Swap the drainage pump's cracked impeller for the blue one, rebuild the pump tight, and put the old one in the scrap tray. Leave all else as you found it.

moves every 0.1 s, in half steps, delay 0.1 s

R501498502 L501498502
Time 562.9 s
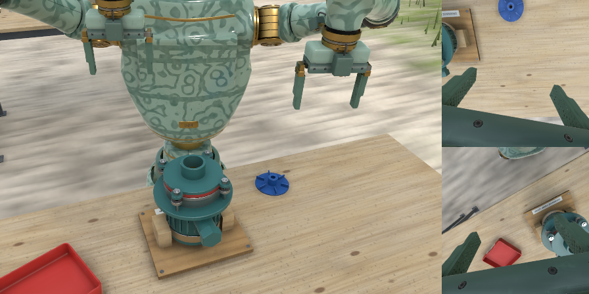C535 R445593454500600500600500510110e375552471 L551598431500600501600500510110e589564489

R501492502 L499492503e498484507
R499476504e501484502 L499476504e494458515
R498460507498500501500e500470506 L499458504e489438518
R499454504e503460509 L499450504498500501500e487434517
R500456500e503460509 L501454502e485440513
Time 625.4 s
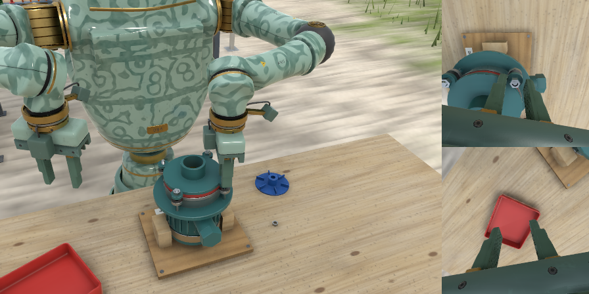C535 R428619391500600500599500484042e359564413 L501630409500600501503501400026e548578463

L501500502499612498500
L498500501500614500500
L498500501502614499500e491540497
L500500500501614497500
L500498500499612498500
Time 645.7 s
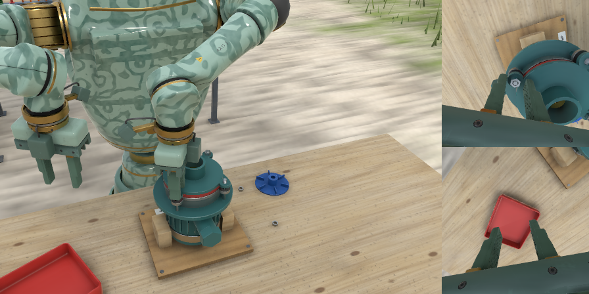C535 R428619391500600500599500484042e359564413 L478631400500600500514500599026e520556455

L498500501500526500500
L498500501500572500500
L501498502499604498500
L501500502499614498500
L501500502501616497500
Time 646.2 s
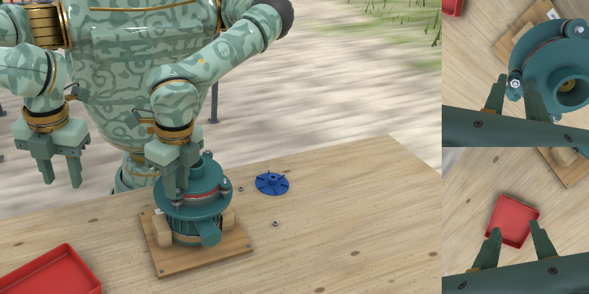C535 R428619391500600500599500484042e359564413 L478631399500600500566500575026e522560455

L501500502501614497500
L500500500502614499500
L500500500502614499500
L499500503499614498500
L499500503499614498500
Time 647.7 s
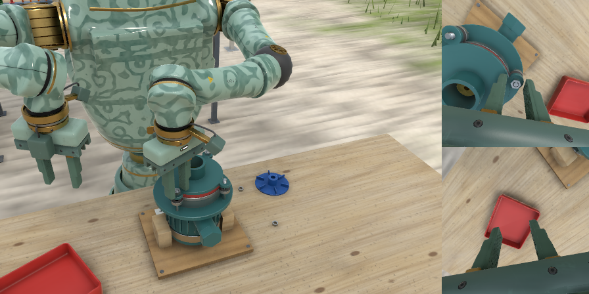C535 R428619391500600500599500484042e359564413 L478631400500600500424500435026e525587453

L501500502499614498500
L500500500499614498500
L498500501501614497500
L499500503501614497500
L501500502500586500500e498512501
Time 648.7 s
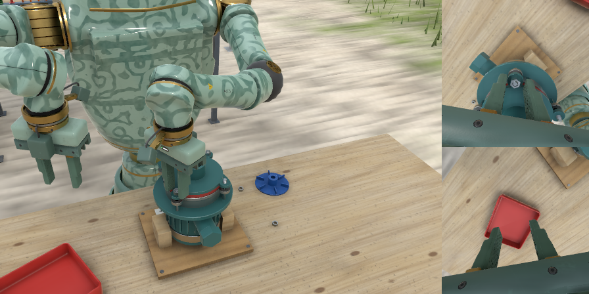C535 R428619391500600500599500484042e359564413 L478631400500600500422500563026e521596453

L501498502500492500500
L501498502499452503500
L501498502499408503500
L500498500500388500500
L500498500500386500500
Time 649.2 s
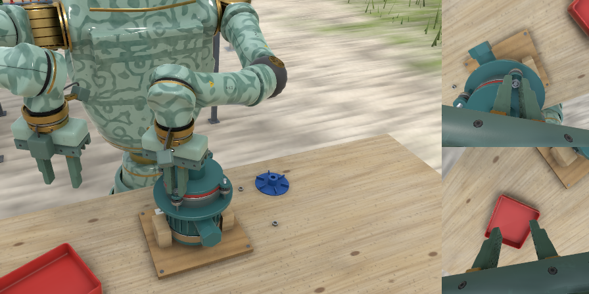C535 R428619391500600500599500484042e359564413 L478631400500600500402500521012e523593453

L500498500498386501500
L501498502498384501500
L503498501499384503500
L503498501501386502500
L503498501500386500500
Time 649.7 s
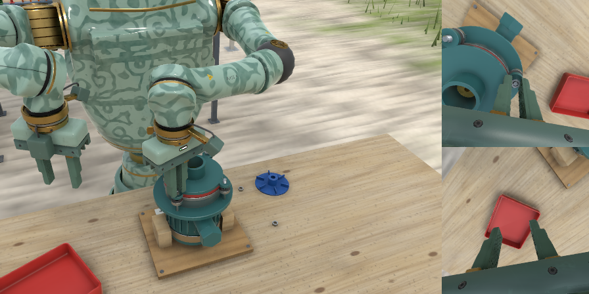C535 R428619391500600500599500484042e359564413 L477631400500600500437500423012e526584453

L503498501500386500500
L503498501500384500500
L503498501500386500500
L503498501498386501500
L503498501499384503500
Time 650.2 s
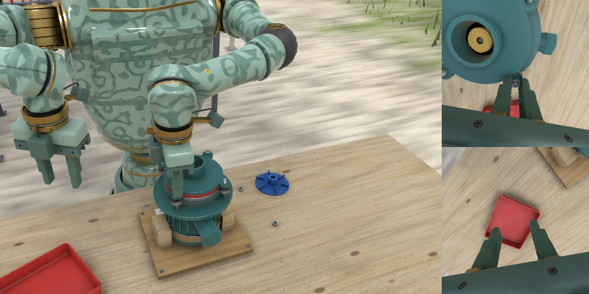C535 R428619391500600500599500484042e359564413 L477631399500600500539500408012e526575453

L503498503501386502500
L501498504500388500500
L501498504500384500500
L501498504500386500500
L501498504501386502500
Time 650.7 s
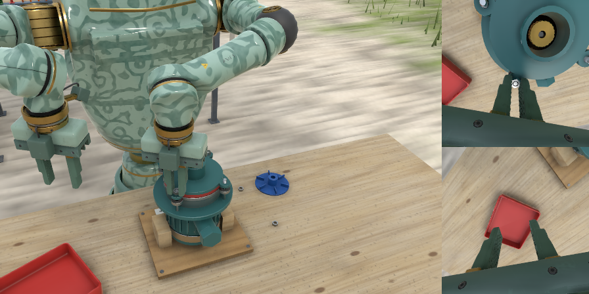C535 R428619391500600500599500484042e359564413 L478631399500600500600500493012e525567454

R501498502 L501498504501386502500
L501498504500386500500
L501498502500384500500
L501498502500386500500e489476504
L501498502498394501500
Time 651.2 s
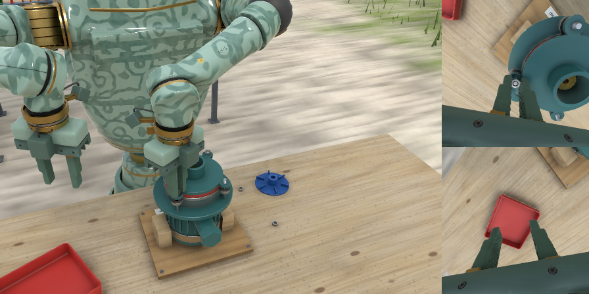C535 R428619391500600500599500484042e359564413 L478631399500600500552500585012e521558455

L501498502498434501500
L501498502500478500500
hold
hold
L501498502500500500514
hold
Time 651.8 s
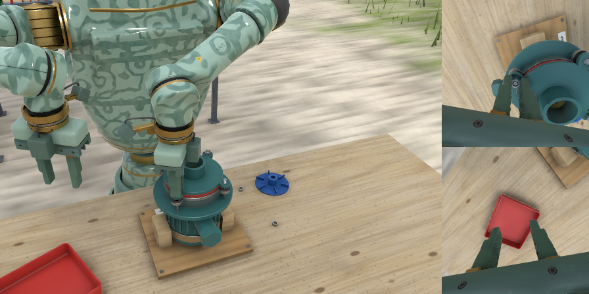C535 R428619391500600500599500484042e359565413 L478631399500600500514500599012e520555455

hold
hold
L498500501500510500500
L498500501500550500500
L501498502500590500500
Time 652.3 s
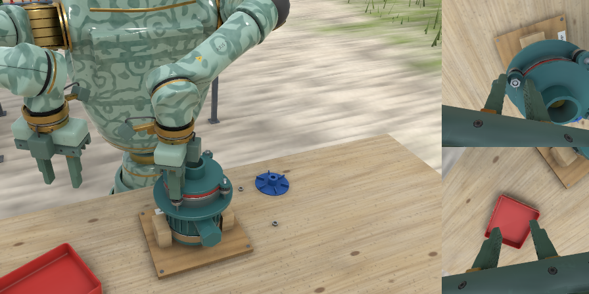C535 R428619391500600500599500484042e359565413 L478631400500600500517500599026e520556455

L501498502499610498500
L500500500499614498500
L498500501501616497500
L501500502501614497500
L501500502502612499500
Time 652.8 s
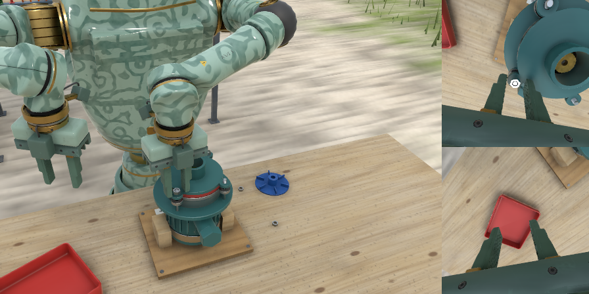C535 R428619391500600500599500484042e359565413 L478630400500600500592500539026e524565454

L501500502500614500500
L500500500499616498500
L500500500499614498500
L499500503501612497500
L501500502501614497500
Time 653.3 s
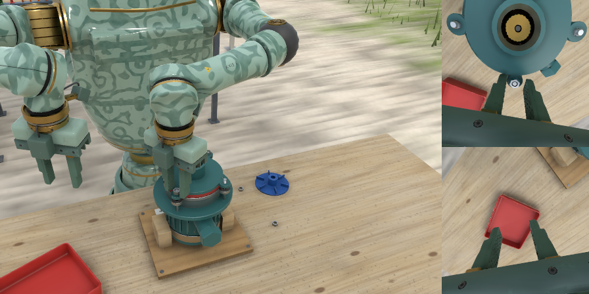C535 R428619391500600500599500484042e359565413 L478630399500600500577500437026e527574453

L498500501499614498500
L500500500499614498500
L501498502501614497500
L499498503502614499500
L499500503500614500500
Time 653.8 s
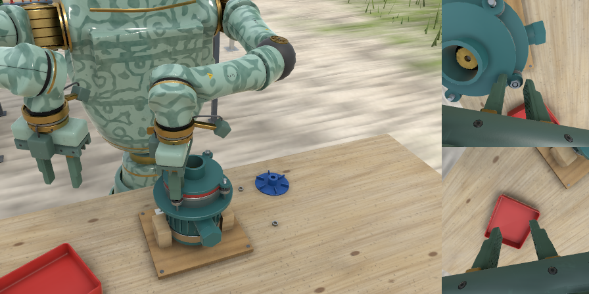C535 R428619391500600500599500484042e359565413 L478630399500600500479500402026e526583453

L501500502499614498500
L500500500499614498500
L498500501500614500500
L501500502499614498500
L501498502499614498500
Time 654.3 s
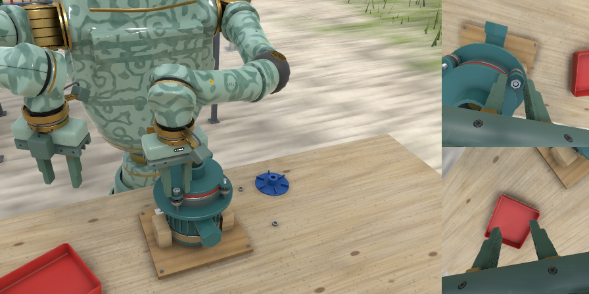C535 R428619391500600500599500484042e359565413 L478631399500600500404500472026e524591453

L499498503501614497500
L498500501501606497500e490514501
L500500500500564500500
L501500502500522500500
hold
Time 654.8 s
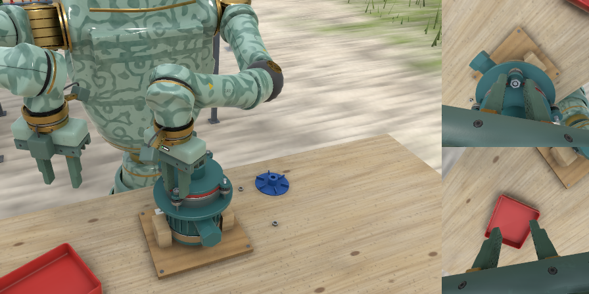C535 R428619391500600500599500484042e359565413 L478631399500600500421500561026e522596453

hold
L500498500500500500474
L500498500
hold
hold
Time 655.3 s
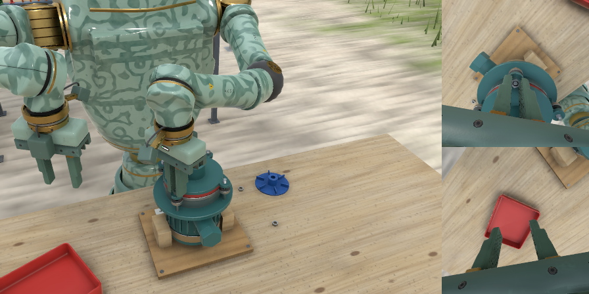C535 R428619391500600500599500484042e359565413 L478631400500600500422500563012e522596453

L500498500500492500500
L500498500498450501500
L500498500498408501500
L500498500499390503500
L500498500499388503500
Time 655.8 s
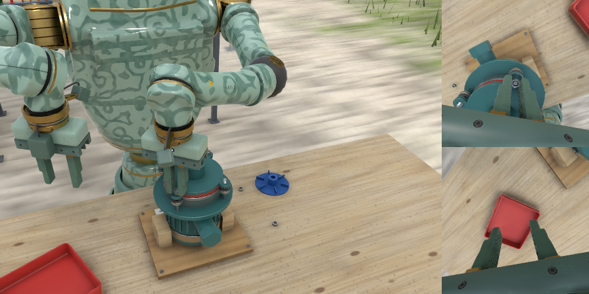C535 R428619391500600500599500484042e359565413 L478631400500600500402500520012e523593453

L500498500500386500500
L500498500500386500500
L500498500500386500500
L502498499499384503500
L502498499499386503500
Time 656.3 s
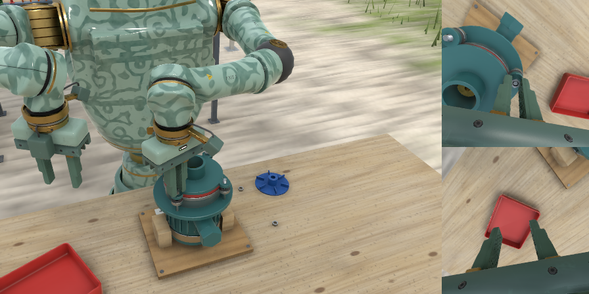C535 R428619391500600500599500484042e359565413 L477631400500600500437500423012e526584453

L502498499500386500500
L503498501500386500500
L503498501498386501500
L503498501500386500500
L503498501501384502500
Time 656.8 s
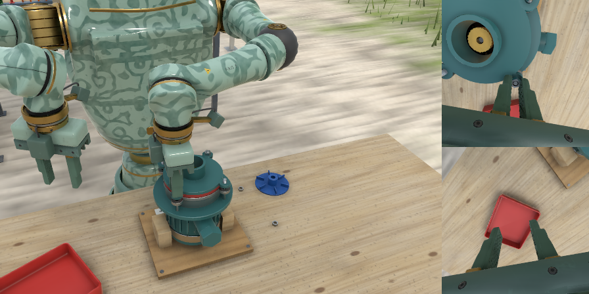C535 R428619391500600500599500484042e359565413 L477630399500600500540500408012e527575453

L503498501500386500500
L503498501500386500500
L503498501500386500500
L501498502500386500500
L501498502498386501500
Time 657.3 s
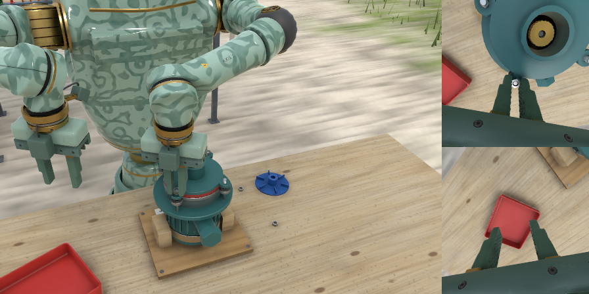C535 R428619391500600500599500484042e359565413 L478630399500600500598500482012e525567454

L501498502499386503500
L501498502499386503500
L501498502500386500500
L501498502500386500500
L501498502498394501500e494480506
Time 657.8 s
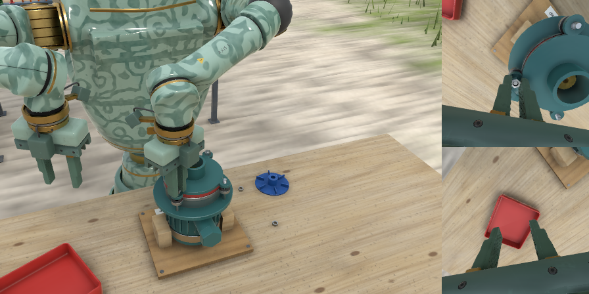C535 R428619391500600500599500484042e359565413 L478630399500600500552500585012e521558455

L501498502498434501500
L501498502500476500500
hold
hold
L500498500500502500514
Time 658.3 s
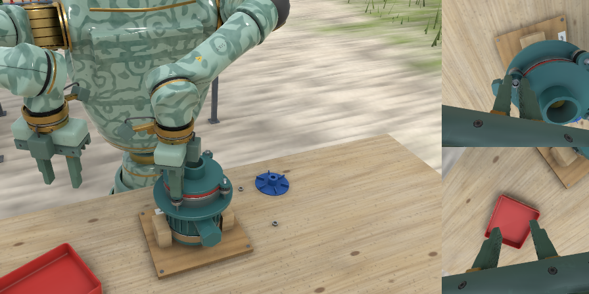C535 R428619391500600500599500484042e359564413 L478630399500600500514500599012e520556455

hold
hold
hold
L499498503500508500500
L499498503500548500500
L501500502500590500500
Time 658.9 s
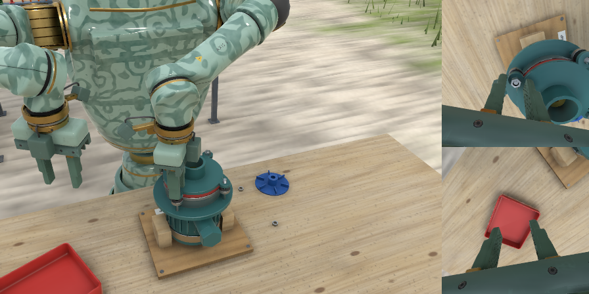C535 R428619391500600500599500484042e359564413 L478630399500600500517500598026e520556455

L500500500500610500500
L500500500499614498500
L501498502499616498500
L501498502501614497500e509530497
L500500500501612497500
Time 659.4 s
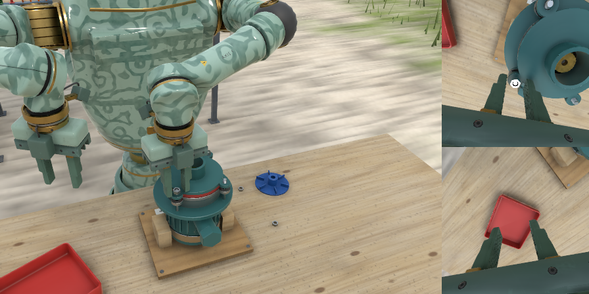C535 R428619391500600500599500484042e359564413 L478630399500600500592500539026e525565454

L498500501499614498500
L499500503500614500500
L501500502502616499500
L501500502501614497500
L498500501499614498500
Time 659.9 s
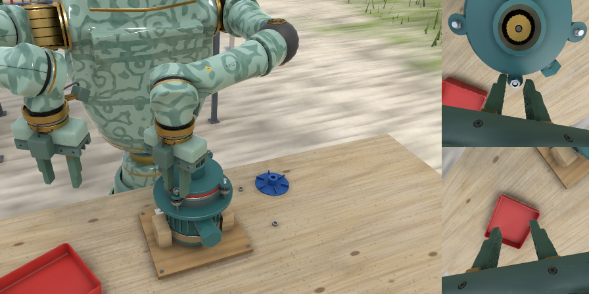C535 R428619391500600500599500484042e359564413 L478630399499600500577500437026e527574453

L498500501499614498500
L501498502499612498500
L501498502499614498500
L501500502499614498500
L499500503501614497500
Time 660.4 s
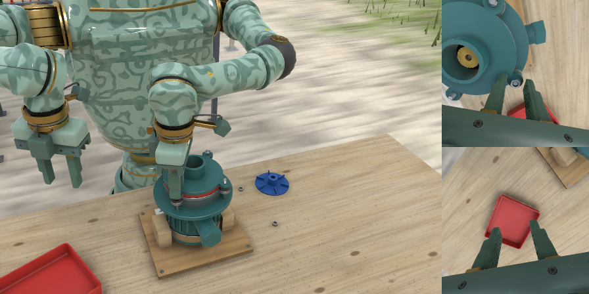C535 R428619391500600500599500484042e359564413 L478630399500600500479500402026e526583453

L498500501501614497500
L500500500500612500500
L501500502500612500500
L501500502499616498500
L498498501499614498500
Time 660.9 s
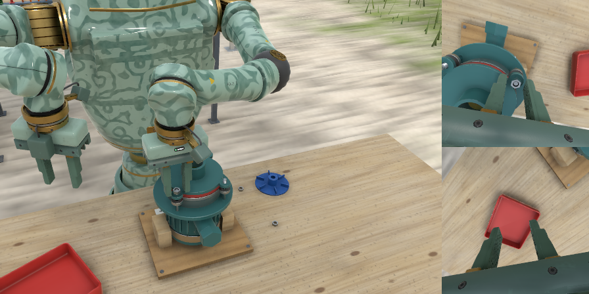C535 R428619391500600500599500484042e359564413 L478630399500600500407500462026e524591453

L498498501499614498500
L501500502501606497500e492516501
L501500502502564499500
L500500500500522500500
hold
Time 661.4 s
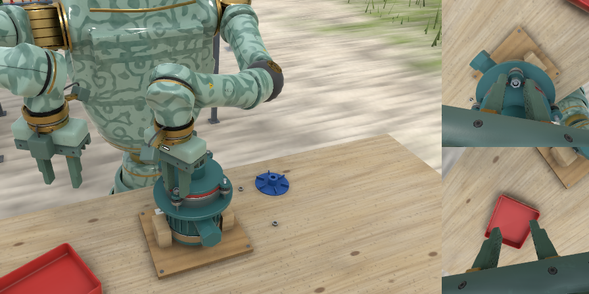C535 R428619391500600500599500484042e359565413 L478630400500600500421500561026e522596453

L499498503
L501498502500500500474
hold
hold
hold
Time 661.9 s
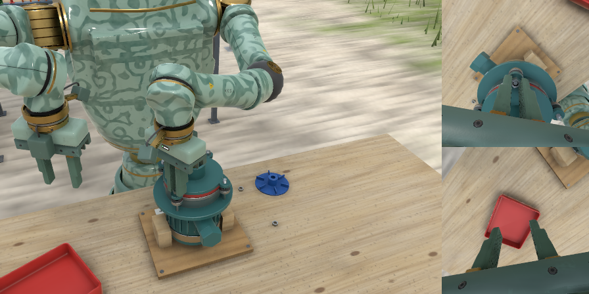C535 R428619391500600500599500484042e359565413 L478630400500600500422500563012e522596453

L500498500500492500500
L500498500500452500500
L500498500498408501500
L500498500499388503500
L500498500499386503500
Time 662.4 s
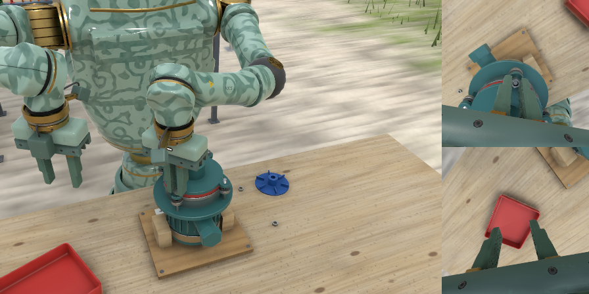C535 R428619391500600500599500484042e359565413 L478630400500600500405500531012e523593453

L500498500500384500500
L500498500500384500500
L502498499498384501500
L502498499498388501500
L502498499501384502500
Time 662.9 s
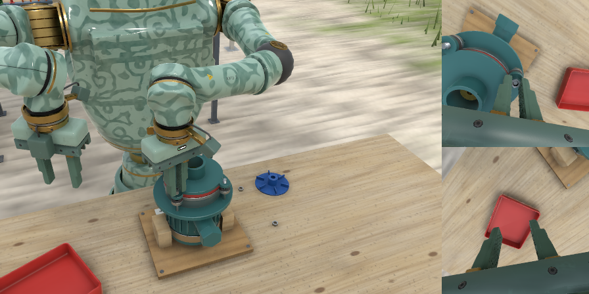C535 R428619391500600500599500484042e359565413 L477630400500600500429500430012e526584453

L503498501499384503500
L503498501498386501500
L503498501500386500500
L503498501500386500500
L503498501500386500500
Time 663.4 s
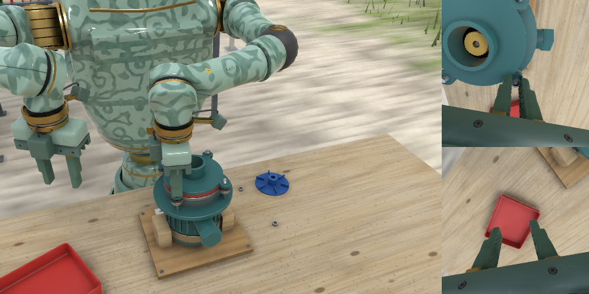C535 R428619391500600500599500484042e359565413 L477630399500600500529500404012e527575453

L503498501501386502500
L503498501501386502500
L501498504500386500500
L501498504500384500500
L501498504500386500500
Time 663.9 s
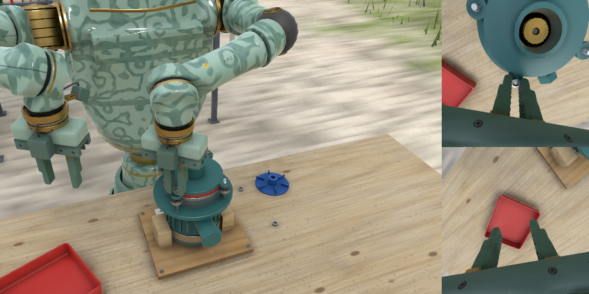C535 R428619391500600500599500484042e359565413 L478630399500600500598500482012e525567454

L501498504500386500500
L501498502501386502500
L501498502501386502500
L501498502498386501500e487474504
L499498503498396501500
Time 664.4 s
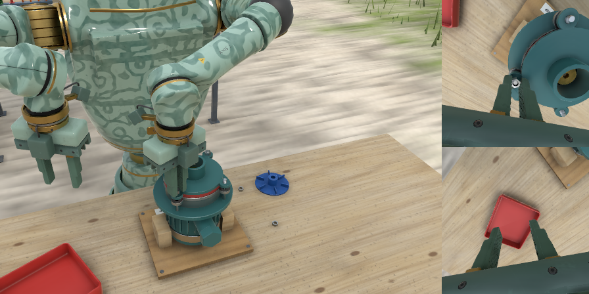C535 R428619391500600500599500484042e359565413 L478630399500600500561500579012e522558455

L499498503500436500500
L499498503500476500500
hold
hold
hold
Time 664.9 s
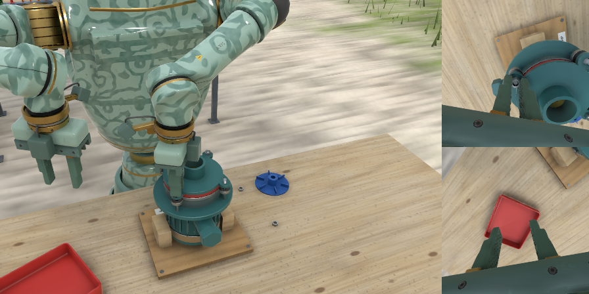C535 R428619391500600500599500484042e359564413 L478630399500600500514500599012e520555456

hold
L499498503500502500514
hold
L500498500500500500500
L500498500
L501500502500526500500
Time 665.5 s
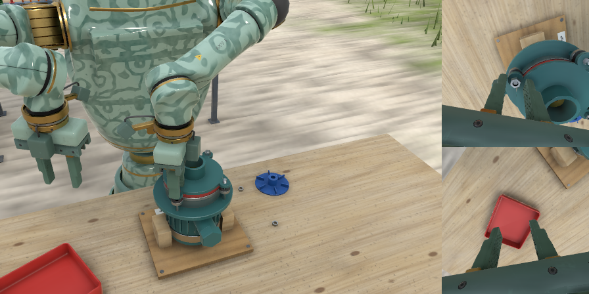C535 R428619391500600500599500484042e359564413 L478630399500600500515500599026e519555455

L501498502500572500500
L500498500500602500500
L500500500499612498500
L501500502499614498500
L501500502501616497500
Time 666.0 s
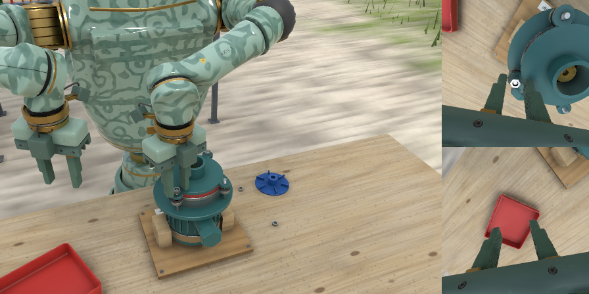C535 R428619391500600500599500484042e359564413 L478630400500600500581500559026e523561455

L500500500501614497500
L500500500499614498500
L501498502500614500500
L501498502499614498500
L500500500499614498500
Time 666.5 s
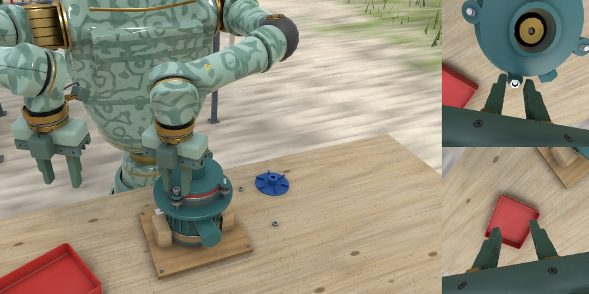C535 R428619391500600500599500484042e359564413 L478630400500600500589500455026e526571454

L498500501501614497500
L499500503501614497500
L501500502499614498500
L501500502500614500500
L501500502501614497500
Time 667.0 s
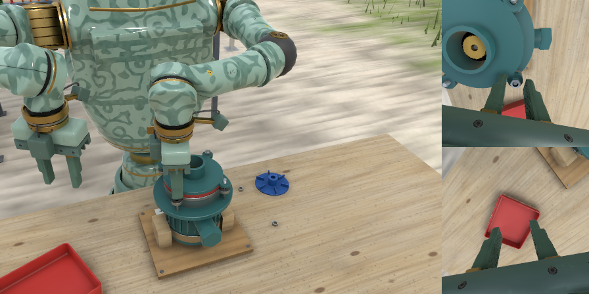C535 R428619391500600500599500484042e359564413 L478630400500600500501500400026e527580453

L500500500499614498500
L498498501500614500500
L499498503499614498500
L499500503499616498500
L498500501499614498500
